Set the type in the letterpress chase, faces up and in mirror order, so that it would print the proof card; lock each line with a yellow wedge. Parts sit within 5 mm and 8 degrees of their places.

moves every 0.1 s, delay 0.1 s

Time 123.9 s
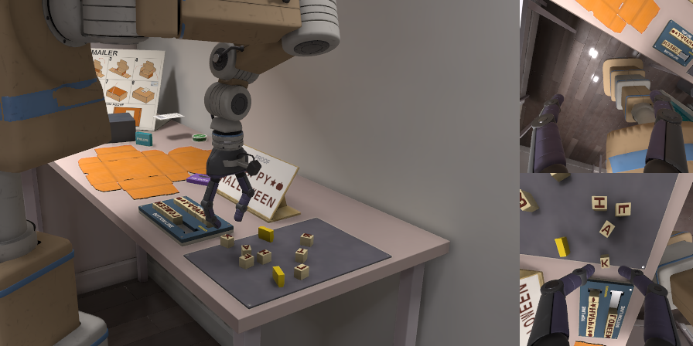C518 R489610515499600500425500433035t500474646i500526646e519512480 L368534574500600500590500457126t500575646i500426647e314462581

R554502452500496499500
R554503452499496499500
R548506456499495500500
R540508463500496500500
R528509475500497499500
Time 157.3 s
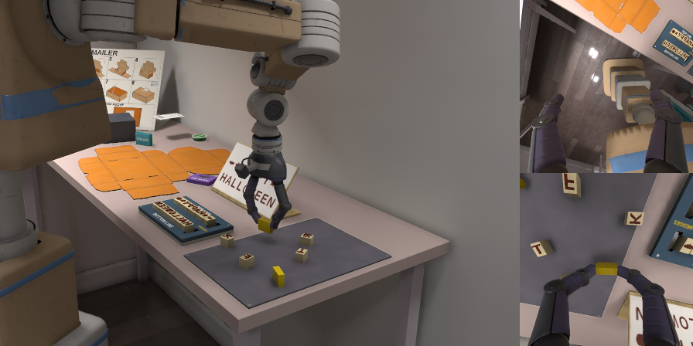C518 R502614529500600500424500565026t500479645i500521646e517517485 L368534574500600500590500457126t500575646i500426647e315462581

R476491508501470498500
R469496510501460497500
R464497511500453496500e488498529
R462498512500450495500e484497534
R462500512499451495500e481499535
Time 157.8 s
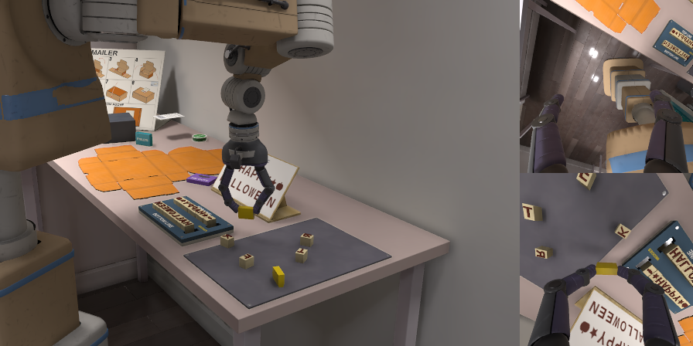C518 R490609533504600503401503515026t500479645i500521646e514515493 L368534574500600500590500457126t500575646i500426647e315462581

R466502511499455496500e480500532
R471504509499462496500
R481504505500475497500
R489503502500486499500
R495501500500495500500
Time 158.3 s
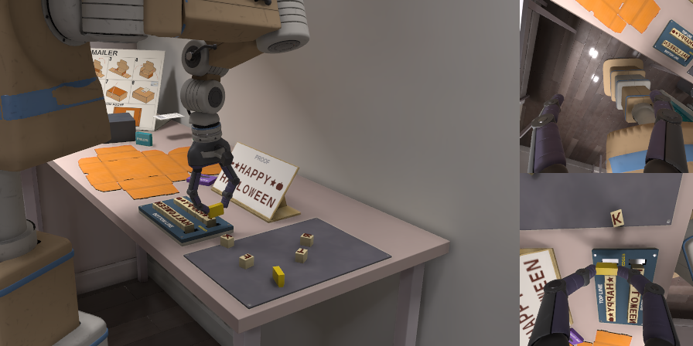C518 R474611539509599506417511445026t500479645i500521646e505515508 L368534574500600500590500456126t500575646i500426647e315462581

R498500500
R500499499500500500500
R500499499
hold
hold
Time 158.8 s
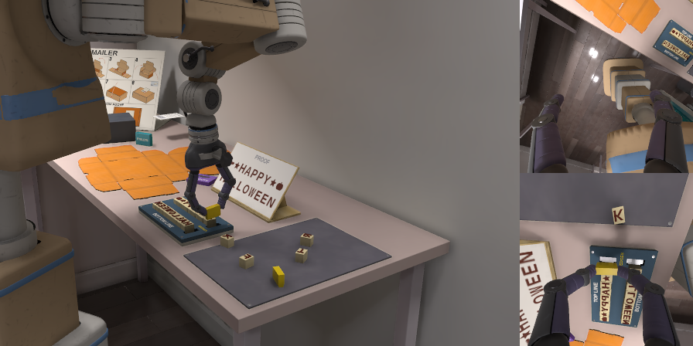C518 R473612539508599506419510443026t500479645i500521646e505515508 L368534574500600500590500457126t500575646i500426647e315462581

hold
R500499499
hold
hold
R500498499
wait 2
R500505499
R500511499
R500512499
R500507499
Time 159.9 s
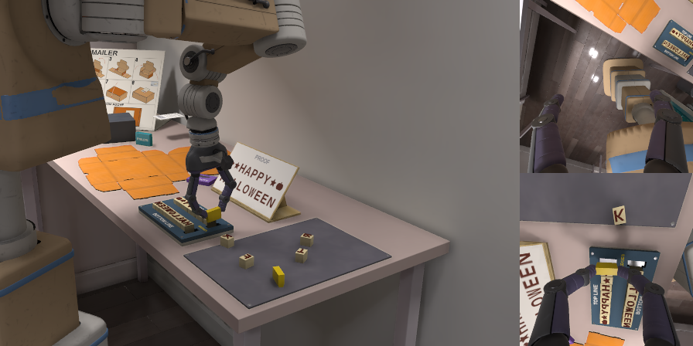C518 R474614539508599506419510443026t500479645i500521646e505517508 L368534574500600500590500457126t500575646i500426647e315462581

R498502498
R497500497
R499500498498500504500
R501501500495500507500
R502503501495500507500
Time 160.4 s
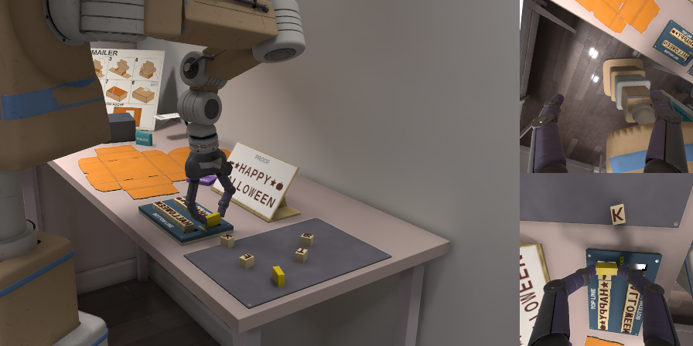C518 R474617538505600504418507443026t500479645i500521646e505518507 L368534574500600500590500456126t500575646i500426647e315462581

R502503500496500505500
hold
R501502499
hold
hold
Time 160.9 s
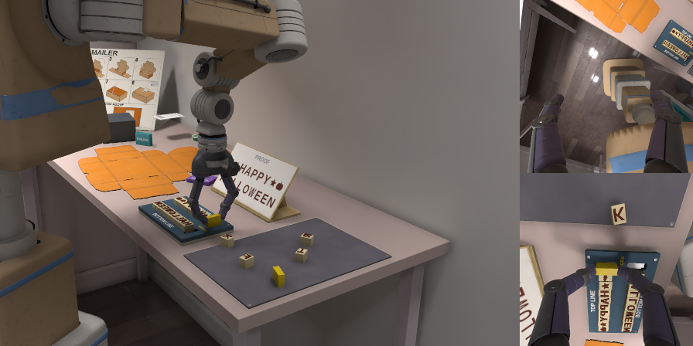C518 R474617539499600499418499442026t500479645i500521646e505519506 L368534574500600500590500457126t500575646i500426647e315462581

R500505498
R500509498
R501512498
R501514497500500499500
R501514497
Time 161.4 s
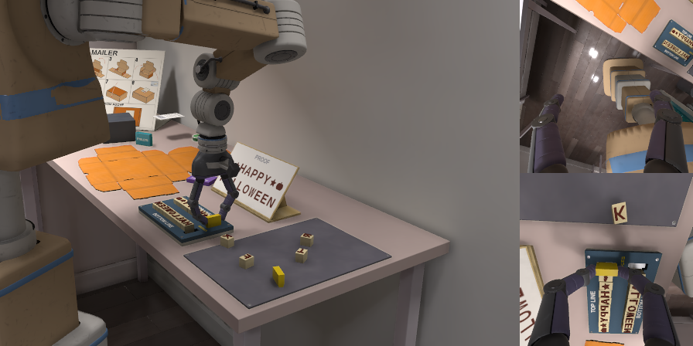C518 R474618539499600500418499442025t500479645i500521645e505519506 L367534574500600500590500457126t500575646i500426647e315462581

hold
R501510496500500500500
R500508496
R500504497
R500499497
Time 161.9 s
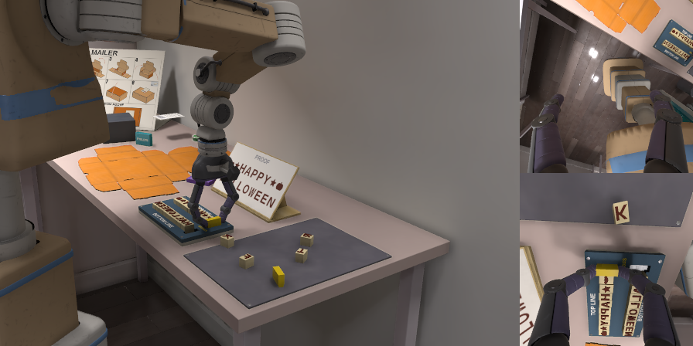C518 R474619539500600500418500442025t500480645i500522645e505520506 L367534574500600500590500457126t500575646i500426647e315462581

R500498498
hold
hold
Rt500519493i500472488
R500499498t500507498i500490497
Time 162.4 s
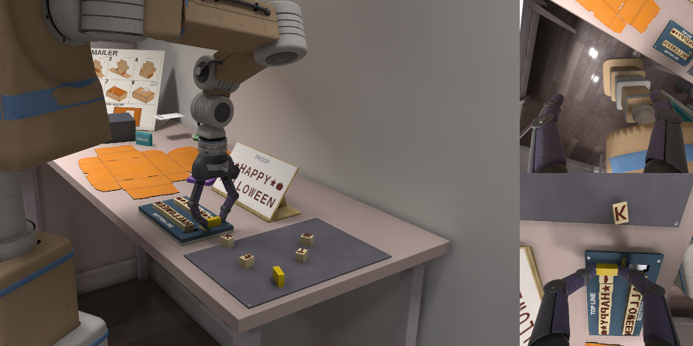C518 R474619539500600500418500442026t500479645i500522646e505520506 L368534574500600500590500457126t500575646i500426647e315462581

Rt500499500i500501500
R500498498t500497500i500503500
R500493498t500495500i500505500
R500488498t500494500i500505500
R501484497500498500500t500495500
R504484491500494500500
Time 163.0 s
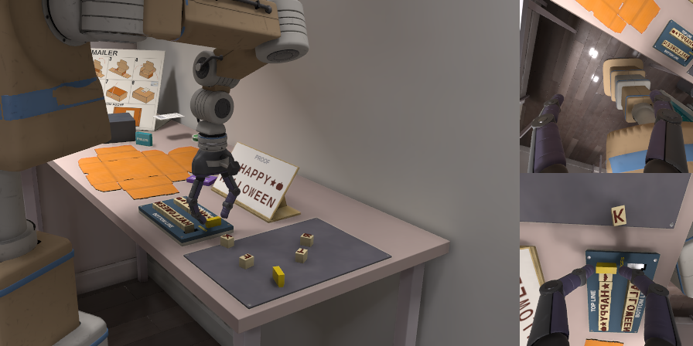C518 R474616539500600500418500442038t500473645i500527646e506518506 L368534574500600500590500457126t500575646i500426647e315462581

R512487478500486500500t500499501i500501501
R521491465500477500500
R528495452500470500500e525490456
R531496446500466500500e524488448
R534497442500463500500e522490438
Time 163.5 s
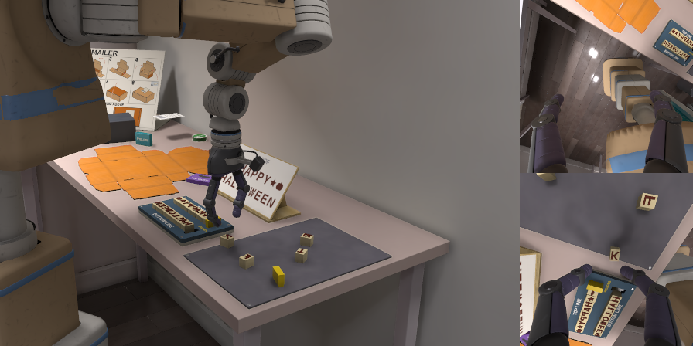C518 R486611520500600500449500414042t500471646i500529647e517512488 L368534574500600500590500456126t500575646i500426647e315462581

R534498442499463500500
R533500443499463500500
R532502444500463500500
R529505450500467500500
R524507456499472499500
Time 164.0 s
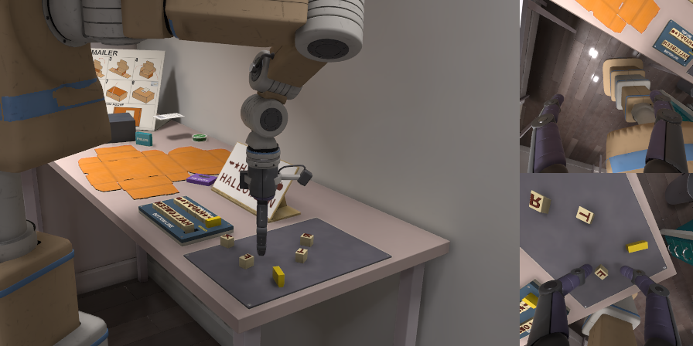C518 R501612494499600501504501400042t500471646i500529647e521510458 L368534574500600500590500457126t500575646i500426647e315462581

R516508470499480499500
R509507483500488499500
R503503494
hold
hold
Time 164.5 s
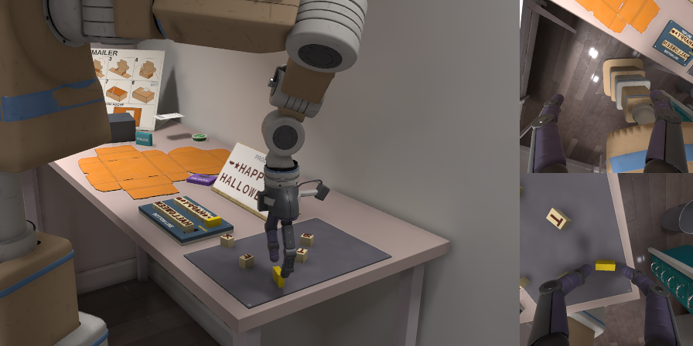C518 R508615484500600500529500404042t500471646i500529647e518511442 L368534574500600500590500457126t500575646i500426647e315462581

hold
hold
hold
R498498501
hold
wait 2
